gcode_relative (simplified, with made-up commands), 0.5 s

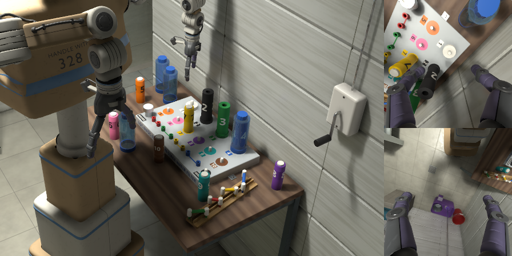R 367 -180 546, 0 0 -100, 0 100 0, 126, tips 0 -74 146, 0 74 147. L 14 619 219, 0 0 -100, -39 92 0, 84, tips 0 50 146, 0 -50 147. Base. Camera 1145 -931 1410, -46 64 -61, 79 61 4

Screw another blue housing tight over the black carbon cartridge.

T1 G91 G1 X0.1 Y0.0 Z-0.1
T2 G91 G1 X-97.4 Y22.5 Z-15.5 A0.0 B0.0 C0.0 S85.1
